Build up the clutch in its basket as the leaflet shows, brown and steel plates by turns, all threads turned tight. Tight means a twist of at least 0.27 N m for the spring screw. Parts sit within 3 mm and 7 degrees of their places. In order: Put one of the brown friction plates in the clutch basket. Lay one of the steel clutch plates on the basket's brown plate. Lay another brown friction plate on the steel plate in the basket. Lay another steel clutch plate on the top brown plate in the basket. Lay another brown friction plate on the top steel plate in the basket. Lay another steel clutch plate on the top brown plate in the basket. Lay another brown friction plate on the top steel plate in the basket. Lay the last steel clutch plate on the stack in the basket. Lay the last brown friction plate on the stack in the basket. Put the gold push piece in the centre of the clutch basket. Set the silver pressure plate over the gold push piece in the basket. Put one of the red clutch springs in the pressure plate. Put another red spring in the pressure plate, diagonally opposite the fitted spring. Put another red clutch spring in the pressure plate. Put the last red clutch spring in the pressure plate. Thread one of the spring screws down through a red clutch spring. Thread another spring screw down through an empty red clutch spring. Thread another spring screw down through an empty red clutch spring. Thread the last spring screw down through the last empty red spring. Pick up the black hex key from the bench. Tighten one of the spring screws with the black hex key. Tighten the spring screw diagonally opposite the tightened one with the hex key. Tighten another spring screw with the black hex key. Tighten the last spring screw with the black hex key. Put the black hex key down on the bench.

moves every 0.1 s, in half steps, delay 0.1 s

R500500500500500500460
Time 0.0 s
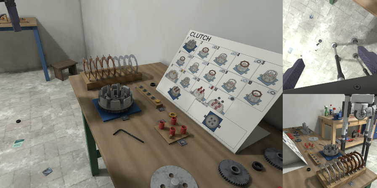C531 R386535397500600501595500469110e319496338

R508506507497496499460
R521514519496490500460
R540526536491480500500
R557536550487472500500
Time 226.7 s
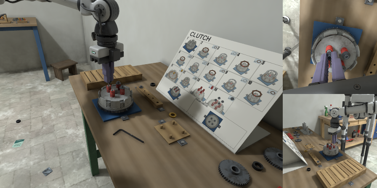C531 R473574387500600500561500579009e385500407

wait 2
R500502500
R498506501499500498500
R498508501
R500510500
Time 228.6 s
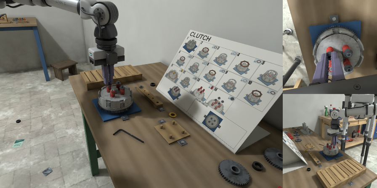C531 R473576388501600500591500541008e384505408

R500500500500618500500
R500500500502618499500e499518503
R500500500500618500500
R500500500500618500500e497518504
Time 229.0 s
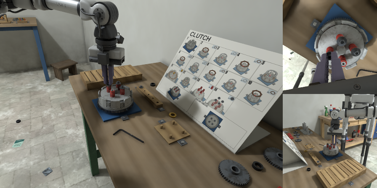C531 R473576388501600500593499462008e384509409

R500502500500618500500e501514502
R500502500500616500500
R500502500500616500500e501516502
R500500500500618500500
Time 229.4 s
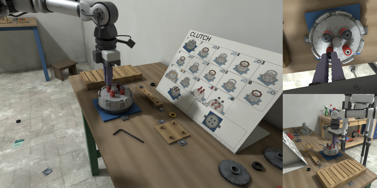C531 R473576388501600500537500407008e384512409

R500502500500618500500e501514502
R500502500500618500500
R500502500500618500500e496510502
R501502502500618500500
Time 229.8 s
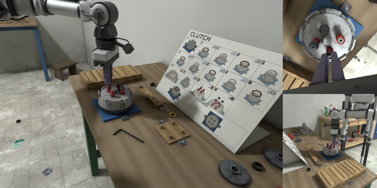C531 R473576387501600500458500409008e384515410

R501502502500618500500e496510502
R501502502500618500500
R501502502499618498500e500510500
R501502502500618500500
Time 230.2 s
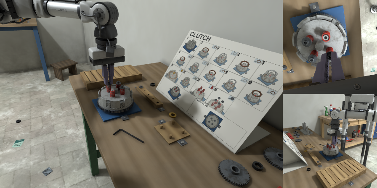C531 R473576387501600500405501468008e384517410

R501502502500618500500e503510501
R501502502500618500500
R501502502499618498500e500512500
R501502502499618498500
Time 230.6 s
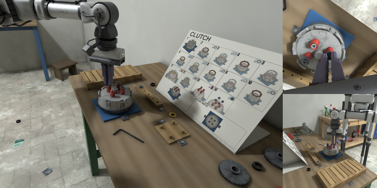C531 R473576387500600500412500547008e384520410

R501502502500618500500e503506501
R501502502500618500500
R501502502499618498500e496504500
R501502502499610498500
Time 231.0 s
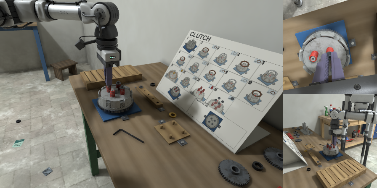C531 R473576387500600500474500596008e384522410

R501502502502572499500
R501502502500530500500
R501502502500506500500
hold
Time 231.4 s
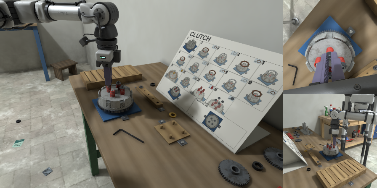C531 R473576387500600500506500600008e384522410

hold
R501502502500498500510
R501502502500498500507
hold
hold
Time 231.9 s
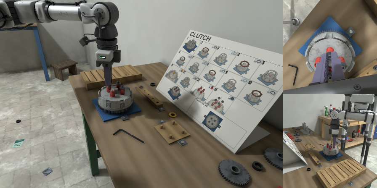C531 R473576388500600500506500600018e384522410

R500498500502476499500
R499498498502432499500e497490499
R500500500500398500500
R500500500500384500500e502490499
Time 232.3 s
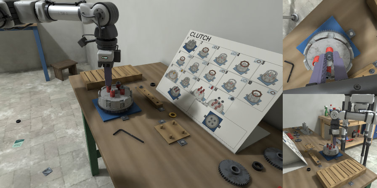C531 R473576388501600500477500597015e384521410

R500500500500382500500
R500500500500380500500e497488499
R500500500500380500500
R500500500500382500500
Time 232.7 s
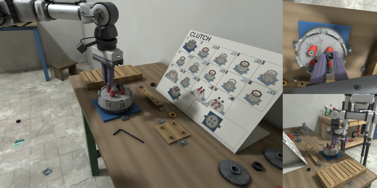C531 R473576388501600500413501550015e384519410

R500500500500382500500e497488499
R500500500500382500500
R500500500500380500500
R500500500500382500500e497488499
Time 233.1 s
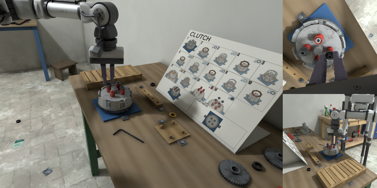C531 R473576388501600500404501471015e383518410

R500500500500382500500
R500500500500382500500e499480498
R502500499500380500500
R500500500500382500500
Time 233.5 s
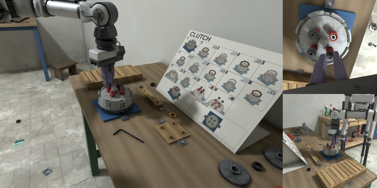C531 R473576388501600500455501411015e383515410

R500500500498382501500e497488499
R498500501498382501500
R500500500500380500500
R500500500500382500500e499486498
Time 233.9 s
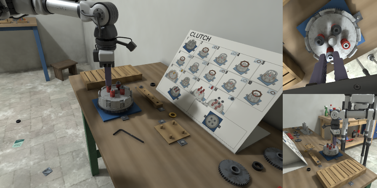C531 R473576388501600500535500406015e383512409

R500500500500382500500
R500500500500382500500e503478496
R502500499500380500500
R500500500500380500500e503478496
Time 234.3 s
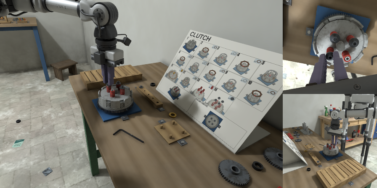C531 R473576388501600501592499461015e384509409

R500500500500382500500
R500500500500382500500e503478496
R500500500500382500500
R500500500500382500500e500476496
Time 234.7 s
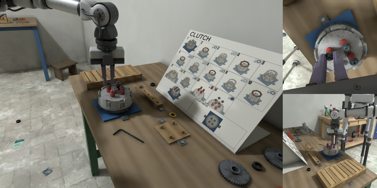C531 R473576388500600501591499541015e384505408

R500500500500406500500
R500500500500448500500
R500500500
hold
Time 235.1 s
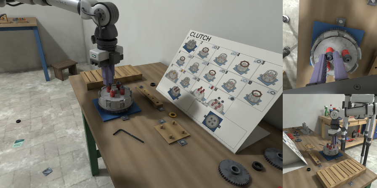C531 R473576388500600500558499581015e385502408

hold
R500500500500500500485
hold
hold
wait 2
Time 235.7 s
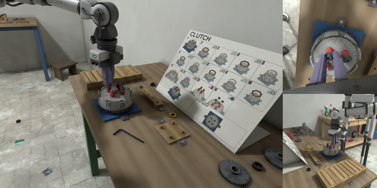C531 R472576387500600500558500581009e385502408

hold
R501500502500526500500
R501500502500568500500e499512503
R501500502499604498500
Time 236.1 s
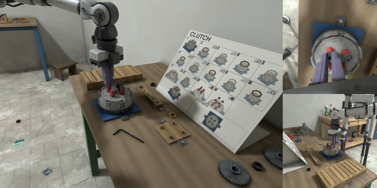C531 R473576388500600500573500569009e385504408

R501500502499618498500e495518503
R501500502500620500500
R501500502502618499500
R501500502502618499500e497518504
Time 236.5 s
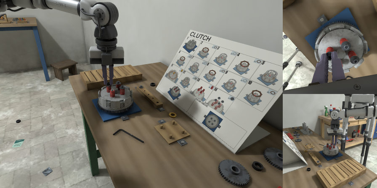C531 R473576388500600500600500495009e384508409

R501500502500618500500
R501500502500620500500e499514503
R501500502500620500500
R501500502501618497500e500514500
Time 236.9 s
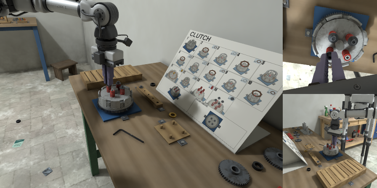C531 R473576388501600500564500423009e384511409

R501500502501618497500
R501500502499618498500e498514501
R501500502500620500500
R501500502502620499500e503510501
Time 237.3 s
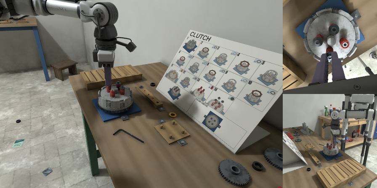C531 R473577387501600499488499401009e384515410

R501500502502618499500
R501500502500618500500e496506502
R501500502500618500500
R501500502501620497500e496508500
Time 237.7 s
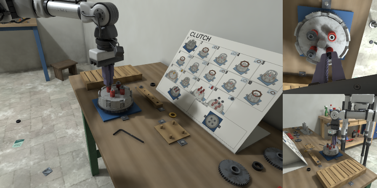C531 R473577387500600499420500441009e384517410

R501500502501620497500
R501500502500618500500
R501500502500618500500e503506501
R501500502499618498500
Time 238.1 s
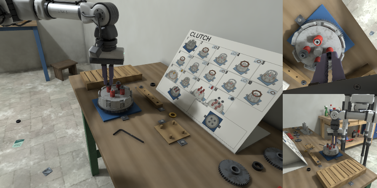C531 R473577387500600499402500518009e384519410

R501500502501620497500
R501500502502618499500e498506501
R501500502502618499500
R501500502500618500500e498502501
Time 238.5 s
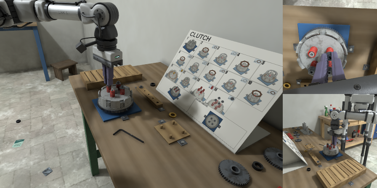C531 R473577387500600500446500584009e384521410

R501500502499620498500
R501500502499596498500
R501500502500552500500
hold
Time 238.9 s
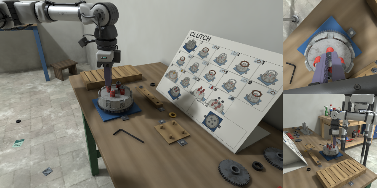C531 R473577387500600500506500600009e384523410

hold
hold
R501500502502498499510
R501500502502498499506
hold
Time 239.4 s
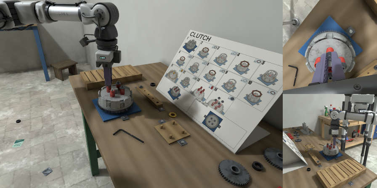C531 R473577388500600500507500600017e384523410

hold
R499500498500476500500e496490500
R499500498500432500500
R500500500500396500500
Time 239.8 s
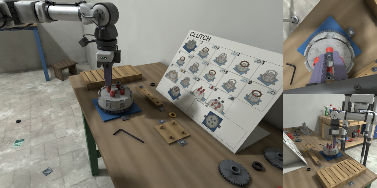C531 R473577388500600500487500599015e384521410

R500500500500382500500e502494499
R500500500500382500500
R500500500500382500500e497486499
R500500500500382500500
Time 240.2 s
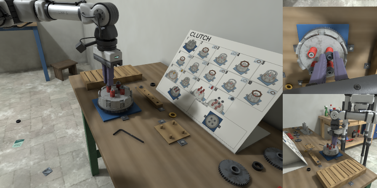C531 R473577388501600500419501559015e384520410

R500500500500380500500
R500500500500380500500e497488499
R500500500500382500500
R500500500500382500500
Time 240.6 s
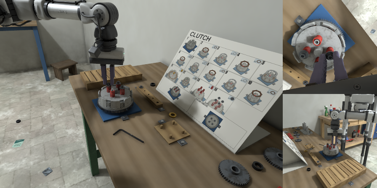C531 R473577388501600500402501481015e384518410

R500500500500382500500e497488499
R500500500500380500500
R500500500500380500500
R500500500500382500500e497488499
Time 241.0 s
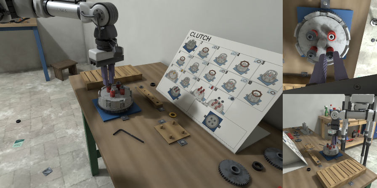C531 R473577388501600500447501415015e383516410

R500500500500382500500
R500500500498382501500e504484498
R500500500498380501500
R500500500500380500500e499484498
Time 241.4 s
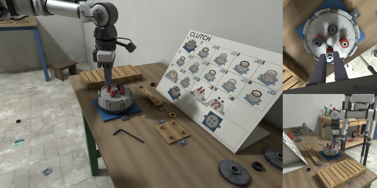C531 R473577388501600500525500403015e383513410

R500500500500382500500
R500500500500382500500e501480497
R500500500500382500500
R500500500500380500500
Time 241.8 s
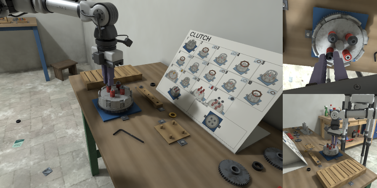C531 R473577388501600501588499452015e384510409

R500500500500380500500e501482497
R500500500500380500500
R500498500500382500500e504476496
R500500500500382500500
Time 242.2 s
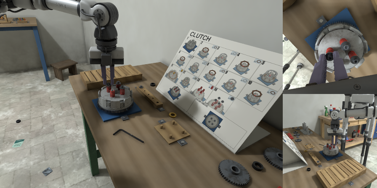C531 R473577388501600501595499531015e384507409

R500500500500382500500e504478496
R500500500500406500500
R500498500500448500500
R500500500
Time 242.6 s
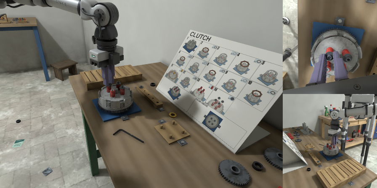C531 R473577388500600501558499581015e385503408

hold
hold
R500500500499502498485
hold
R500500500500500500500
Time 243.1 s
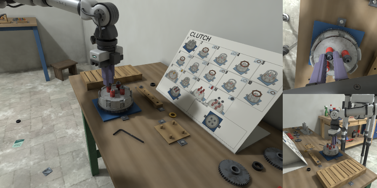C531 R473577388501600500558499581015e384504408

hold
R501500502
hold
R501500502500524500500
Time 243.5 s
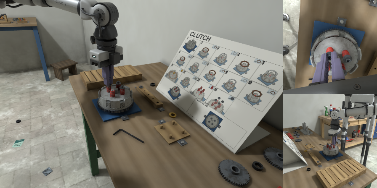C531 R473577387500600500558500582008e385504408

R501500502500568500500e499512503
R501500502500604500500
R501500502500618500500e497516504
R501500502499620498500
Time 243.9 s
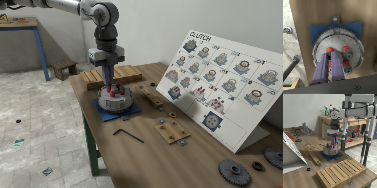C531 R473577387500600500589500545008e384507409

R501500502499620498500e496516502
R501500502502620499500
R501500502502620499500e501512502
R501500502500620500500
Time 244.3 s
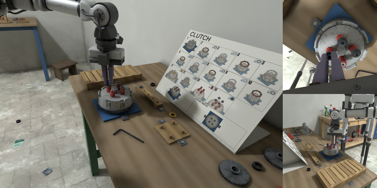C531 R473577387501600500594499465008e384510409

R501500502500618500500e499516503
R501500502502618499500
R501500502501618497500e500512500
R501500502500620500500
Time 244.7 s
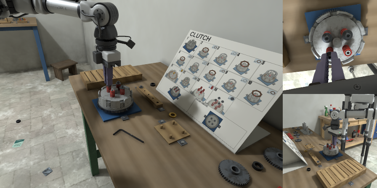C531 R473577387501600500538500408008e384513410

R501500502500620500500e496510502
R501500502500620500500
R501500502499618498500e498514501
R501500502499618498500
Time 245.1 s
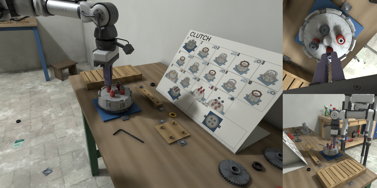C531 R473577387500600500458500409008e384516410

R501500502501618497500e496508500
R501500502502620499500
R501500502502620499500e503510501
R501502502500618500500e501512502
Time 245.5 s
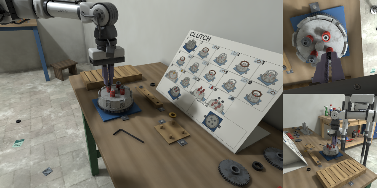C531 R473577387501600500405500468008e384519410

R501500502499618498500
R501500502500618500500e503506501
R501502502502620499500
R501502502501620497500e502506499
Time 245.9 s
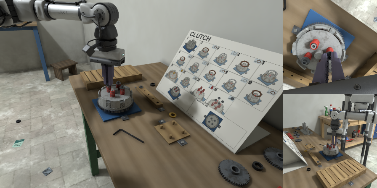C531 R473577387500600499412500547008e384520410

R501500502499620498500
R501500502500618500500e498506501
R501502502500618500500
R501502502500594500500e498504501
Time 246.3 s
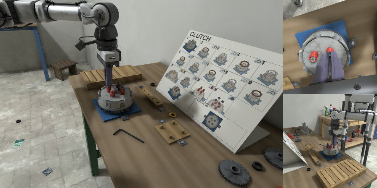C531 R473577387500600500474500597008e384522410

R501500502500552500500
hold
hold
hold
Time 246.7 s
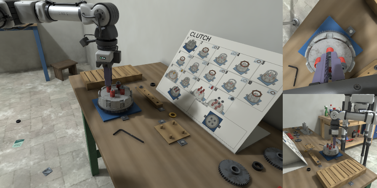C531 R473577387500600500507500600008e384522410

R501500502500498500510
R501500502500498500507
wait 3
R500502500
R499500498502476499500
